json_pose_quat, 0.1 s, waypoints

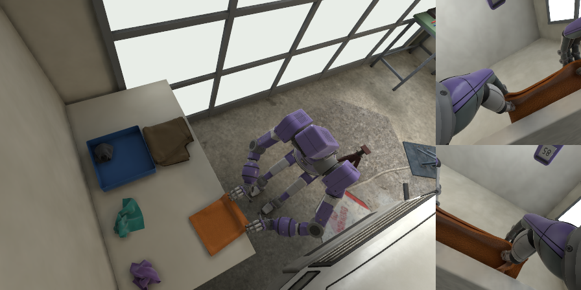R 542 -78 52, 99 -3 11, -11 0 99, 17, tips 15 31 124, 21 63 126, 4 63 125, -13 63 121. L 557 103 38, 95 -28 11, 10 -3 -99, 0, tips 15 -36 126, 22 -51 126, 3 -51 126, -13 -47 122. Base. Camera 1007 71 1469, -38 -30 -87, -80 58 15
{"right": {"position": [0.542, -0.078, 0.052], "rotation": [0.534, 0.478, 0.465, 0.520], "gripper": 0.017, "thumb": [0.015, 0.031, 0.124], "index": [0.021, 0.063, 0.126], "middle": [0.004, 0.063, 0.125], "ring": [-0.013, 0.063, 0.121]}, "left": {"position": [0.557, 0.103, 0.038], "rotation": [0.447, -0.398, 0.536, -0.595], "gripper": 0.000, "thumb": [0.015, -0.036, 0.126], "index": [0.022, -0.051, 0.126], "middle": [0.003, -0.051, 0.126], "ring": [-0.013, -0.047, 0.122]}, "base": [0.000, 0.000, 0.000]}

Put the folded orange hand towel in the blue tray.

{"right": {"position": [0.540, -0.090, 0.052], "rotation": [0.535, 0.481, 0.463, 0.518], "gripper": 0.014, "thumb": [0.015, 0.032, 0.124], "index": [0.021, 0.062, 0.126], "middle": [0.004, 0.061, 0.124], "ring": [-0.012, 0.063, 0.121]}, "left": {"position": [0.557, 0.102, 0.039], "rotation": [0.446, -0.400, 0.539, -0.592], "thumb": [0.018, -0.069, 0.112], "index": [0.019, -0.033, 0.118], "middle": [0.004, -0.042, 0.121], "ring": [-0.013, -0.048, 0.122]}}
